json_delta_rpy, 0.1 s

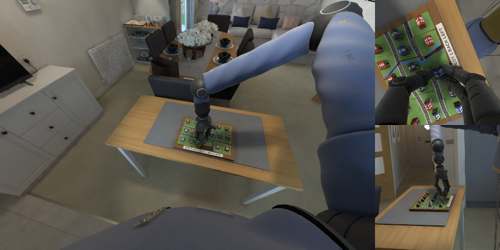R 576 -123 101, -6 -15 -99, -73 68 -6, 14, tips 0 -19 176, 15 20 179, -15 16 177. Base. Camera 133 -7 766, 64 -1 -77, -2 -100 0

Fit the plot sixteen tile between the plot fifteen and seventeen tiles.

{"arm": {"position": {"x": -2.2, "y": -2.8, "z": -7.3}, "rotation": {"roll": 0.0, "pitch": -0.1, "yaw": 1.2}, "grip": 0.07, "thumb": {"thumb_x": 0.0, "thumb_y": -1.6, "thumb_z": 0.7}}}
